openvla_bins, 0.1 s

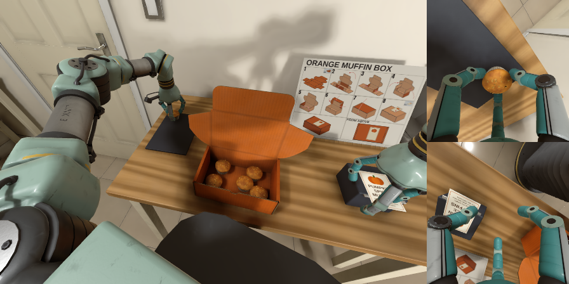R 371 121 408, 1 69 72, -98 -15 15, 80, tips 0 -48 146, 41 24 147, -41 24 147. L -183 -131 804, 0 63 78, -90 -34 27, 46, tips 0 31 146, 28 -16 146, -27 -15 146. Base. Head 28 45. Camera 516, 0 -70 -71

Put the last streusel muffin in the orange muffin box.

128 128 128 128 128 128 144 128 128 128 128 128 128 128 128 128 128 125 125 128 128 128 55 128 128 128 128 128 128 128 128 128 128 128 128 128 128
